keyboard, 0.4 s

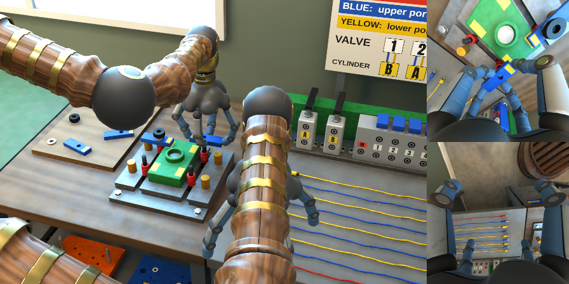R 72 730 658, 0 100 0, -34 0 94, 195, tips 0 -110 179, 109 0 179, 0 109 179, -109 0 179. L -43 829 1106, 0 100 0, -95 0 33, 86, tips 0 53 179, 22 0 178, 0 -53 178, -22 0 178. Base. Camera 952, -2 61 79, 100 3 0

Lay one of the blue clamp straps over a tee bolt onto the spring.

L> a1 f14 s1 e1 x15
